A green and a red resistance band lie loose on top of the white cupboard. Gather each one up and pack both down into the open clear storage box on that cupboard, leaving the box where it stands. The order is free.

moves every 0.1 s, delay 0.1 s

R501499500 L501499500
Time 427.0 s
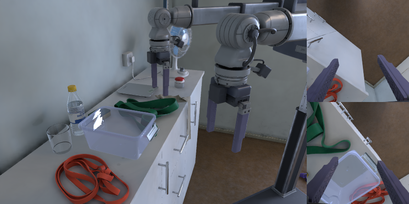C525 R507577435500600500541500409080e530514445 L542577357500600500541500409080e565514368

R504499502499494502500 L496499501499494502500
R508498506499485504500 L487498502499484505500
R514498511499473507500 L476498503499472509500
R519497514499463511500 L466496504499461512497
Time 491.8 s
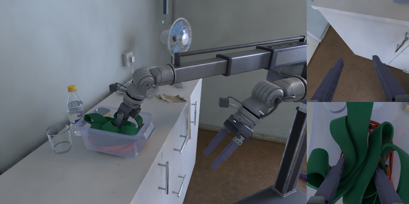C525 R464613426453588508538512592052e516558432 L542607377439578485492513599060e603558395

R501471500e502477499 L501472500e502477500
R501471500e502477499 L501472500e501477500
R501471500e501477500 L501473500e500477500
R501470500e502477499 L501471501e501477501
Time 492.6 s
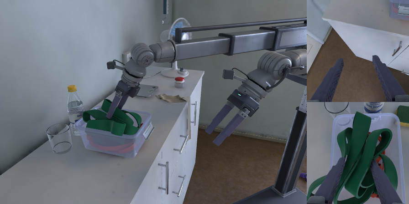C525 R464594426454589508538511592052e516538432 L542587377440579485492513599060e603538395

hold
hold
hold
hold
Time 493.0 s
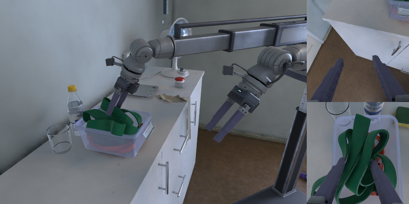C525 R464593426455589508538511592052e516537432 L542587377441579485492513599060e603537395

R504493503502501505503
R506488507504503509507
R504482511507505513500
R497476515510506515512
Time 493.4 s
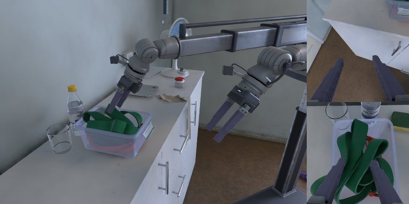C525 R466590427448584512539511591052e520537431 L542587377440579485492513599060e603537395

R489474519512507515500
R483473521513507513503
R482478519511506510500
R485484514507504506500
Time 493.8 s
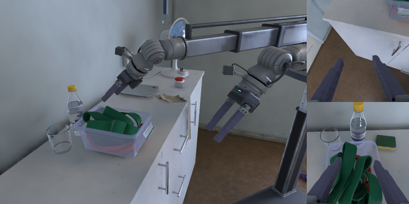C525 R460580435434568532547504588066e523537428 L542587377440579485492513599060e603537395

R492491508504502503500
R498496503501501501500
hold
hold
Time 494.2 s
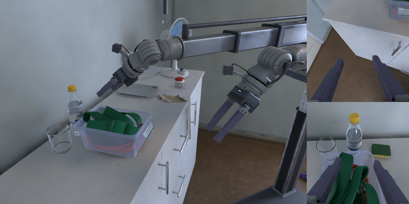C525 R457578437433565535548503587066e522537427 L542587377440579485492513599060e603537395

hold
hold
R501498501
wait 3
R504501493497501500500
R507503483494503500497
R512505472491505500500
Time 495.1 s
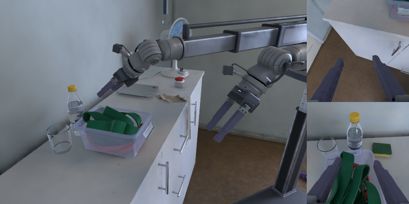C525 R458579434433566534550506586066e522537425 L542587377440579485492513599060e603537395

R515507464489506500500
R517508460487507500500
R517508460487507499500
R517508460487507499500
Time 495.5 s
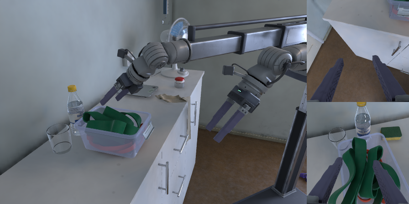C525 R464582421436571529557519580063e525537418 L542587377440579485492513599060e603537395

R516507462488508499497
R514505469490507499500
R510503477493505499500
R506501488496502499500
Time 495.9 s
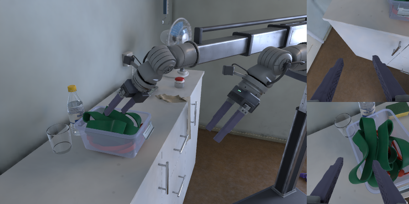C525 R471585406440576524565530570060e529537405 L542587377440579485492513599060e603537395

hold
R501499501
hold
hold
R503487504502500508500
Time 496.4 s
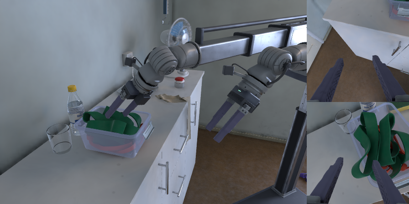C525 R471586404440577523566530569060e529537405 L542587377440579485492513599060e603537395

R506475506504500515503
R509467507506499518500
R508467506506499518500
R505477504504500512500
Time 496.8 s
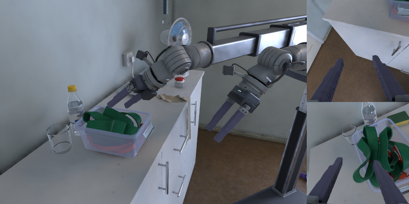C525 R474575407425560527557540572063e541537405 L542587377440579485492513599060e603537395

hold
hold
hold
hold
hold
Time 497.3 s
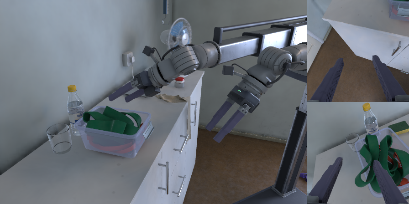C525 R474573407422556528556541572063e542537405 L542587377440579485492513599060e603537395

hold
R501501501 L501501501
R501507501e500508500 L501507501e500508500
R501516501e500516500 L500516500e499516500
R501523500e499522500 L500524500e498522499
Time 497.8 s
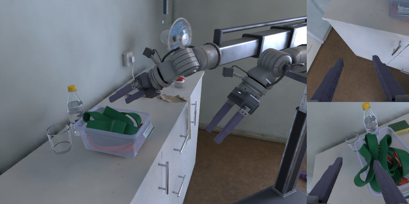C525 R474576407422556528556541572063e543540405 L542590377440579485492513599060e603540395

R501528500e498524500 L500528500e497524499
R500527500e498524500 L501527501e497524499
R500523501e499523500 L501524501e500523500
R501516501e501520500 L501517501e503520501
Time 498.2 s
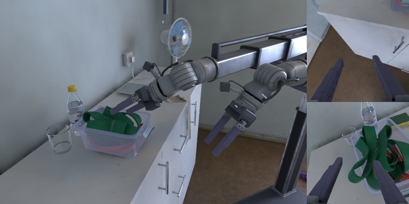C525 R474587407423557528556541572063e542551405 L542601377441580485492513599060e602551395

hold
R501500500 L501500500
hold
hold
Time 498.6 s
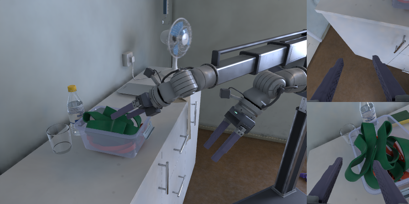C525 R474589407422556528556541572063e542553405 L542603377441579485492513599060e603553395

R501500500499499499500
R500507497495497497500
R499514495490494494500
R498518493488493492500
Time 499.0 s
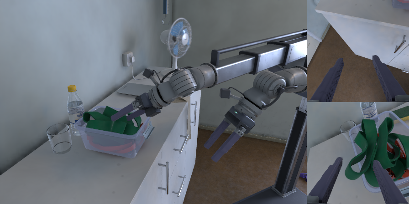C525 R474592406424561521555543572063e541553408 L542603377441579485492513599060e603553395

R498518494488493491500
R499512494491495494500
hold
R500500499499500500497
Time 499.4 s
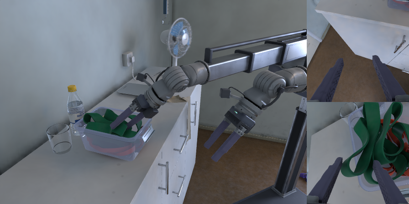C525 R473597404429569508554547570063e538553413 L542603377441579485492513599060e603553395

R500499500500500500509
hold
hold
R500499500500500500490
hold
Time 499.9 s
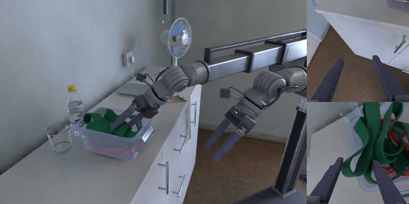C525 R473597404429570508554547570062e538553413 L542603377441579485492513599060e603553395

hold
hold
hold
R500499500500500500510
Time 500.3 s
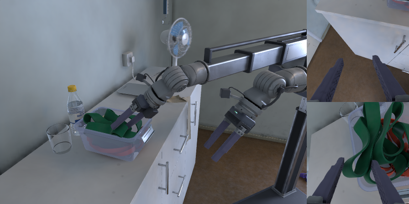C525 R473597404429570508554547570052e538553413 L542603377441579485492513599060e603553395

hold
hold
hold
hold
hold
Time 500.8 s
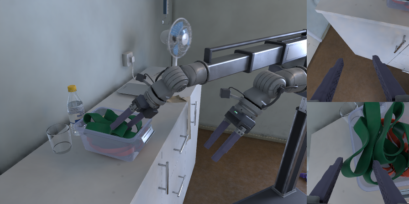C525 R473597404429570508554546570062e538553413 L542603377441579485492513599060e603553395

hold
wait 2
R502500501503501499460
R503502503506501497460
R504503504506500496490
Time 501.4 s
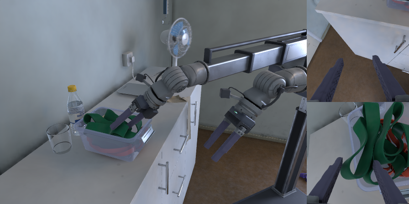C525 R473597404429570511555544571062e538553413 L542603377441579485492513599060e603553395

R505504506504499496490
R505503507502497497490
R505502507500496498490
R505502507498495499490
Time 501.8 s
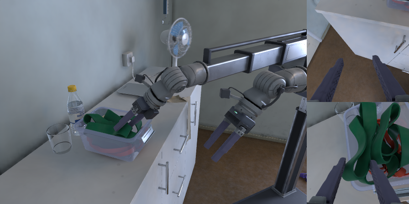C525 R475599407433573512554537575042e538553414 L542603377441579485492513599060e603553395

R505501506497494499490
R503500504498496500490
R501499501499498500490
R500499500499500500490
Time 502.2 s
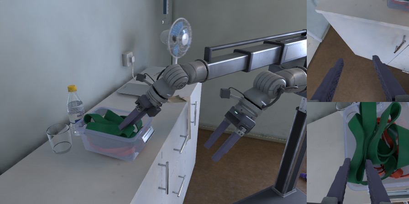C525 R476600408432574506550539577023e539553418 L542603377440579485492513599060e603553395

R501499500499500500490
R501499500500500500490
R500499499500500500493
R500499499500500500494
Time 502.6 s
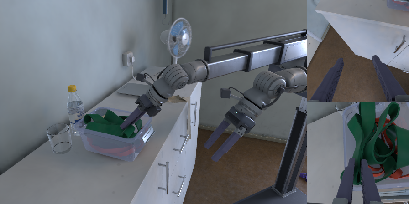C525 R476599408432573506550540577009e539553419 L542603377440579485492513599060e603553395

R501499499500500500495
hold
hold
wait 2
R501500501501499499500
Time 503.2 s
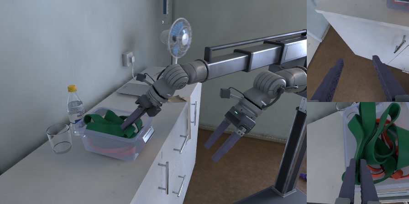C525 R476599408432573506550539577008e539553418 L542603377440579485492513599060e603553395

R501501502504497498500
R502500505507496498500
R502499507509496498500
R503498508510496498500
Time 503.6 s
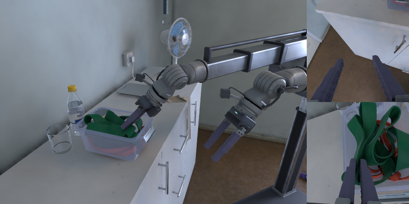C525 R476600410433574509547532583008e539553418 L542603377440579485492513599060e603553395

R502498509511496498500
R502498508509496498500
R502498506507497499500
hold
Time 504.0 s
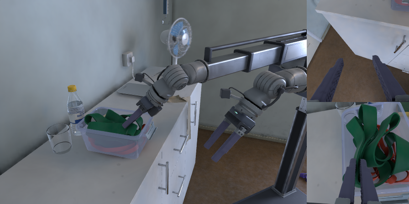C525 R477600412434574515543521588008e539553417 L542603377440579485492513599060e603553395

hold
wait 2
R500499502503498499500
R500499503505496498500
R500501504506494497500
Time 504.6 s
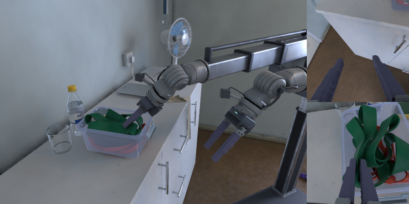C525 R477600413434574516542518589008e539553417 L542603377440579485492513599060e603553395

R500502503506492495500
R499504502506492494500
R499506502505492493500
R499509502504493492500
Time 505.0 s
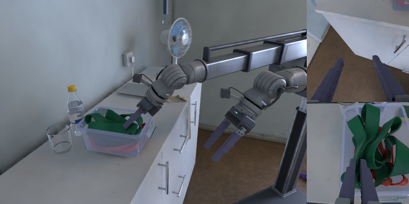C525 R477601414437576515535511593008e538553418 L542603377440579485492513599060e603553395

R500511503502494491500
R500512502501495490500
R500512501500495490500
R500511501499495489500
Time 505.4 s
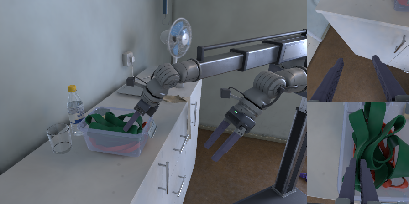C525 R477606414446583512528505596008e531553420 L542603377440579485492513599060e603553395

R500511501499496489500
R500509501499497491500
R500506500499497493500
R501503500
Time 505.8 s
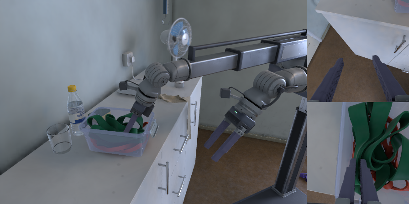C525 R476610415456590508524503597008e525553422 L542603377441579485492513599060e603553395

hold
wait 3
R501501499 L500500501
R501502499 L500501501
R501503499 L501502500
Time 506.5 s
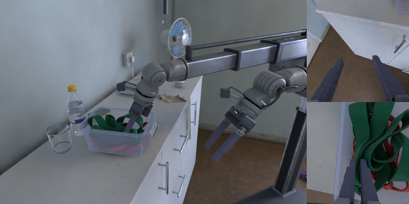C525 R476610415458590508524503597008e524554422 L542603377440579485492513599060e603554395

R501504500 L501503500
R502504500 L500503500
R502505499 L500504500
R501505499 L500504500
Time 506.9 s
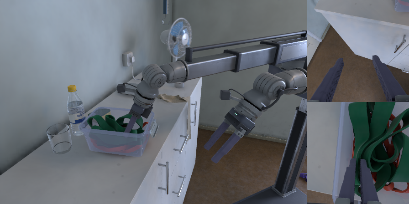C525 R476612415458590508524503597008e525555423 L542604377440579485492513599060e603555395

R501505499 L500504500
R501505499 L500504500
R501505499 L500503500
R501504499 L500503500
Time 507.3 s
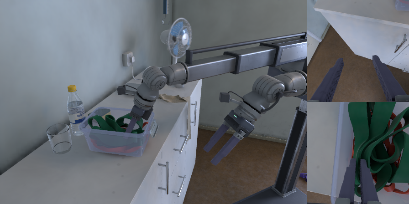C525 R476613415457590508524503597008e525557423 L542606377440579485492513599060e603557395

R502503498 L500502500
hold
R501502498
R501502499
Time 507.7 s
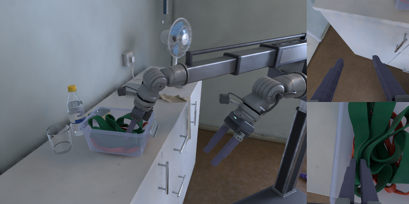C525 R476614415457590508524503597008e525558422 L542607377440579485492513599060e603558395

hold
hold
R500500500500500500500
L500500500
